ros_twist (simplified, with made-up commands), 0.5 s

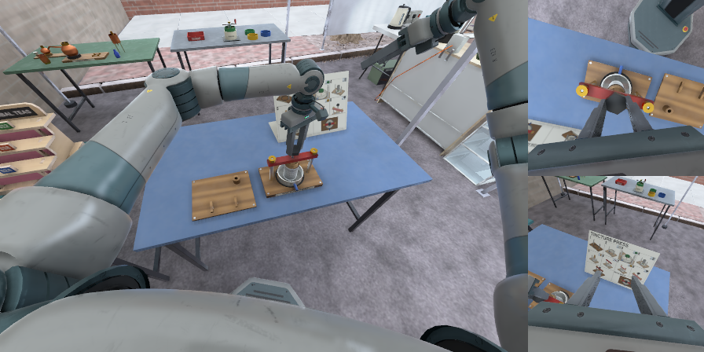R 840 -250 425, 55 45 -71, 63 -78 0, 71. L 634 -28 191, 0 0 -100, -72 69 0, 44. Base. Camera 131 9 662, 60 10 -79, 16 -99 0

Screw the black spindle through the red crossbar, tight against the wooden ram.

right_twist: {linear: {x: 0.000, y: 0.000, z: 0.000}, angular: {x: 0.00, y: 0.00, z: 0.00}}
right_gripper: {position: 0.071}
left_twist: {linear: {x: 0.001, y: -0.001, z: -0.001}, angular: {x: 0.00, y: -0.01, z: -2.00}}
left_gripper: {position: 0.039}
cmd_vel: {linear: {x: 0.000, y: 0.000}, angular: {z: 0.000}}
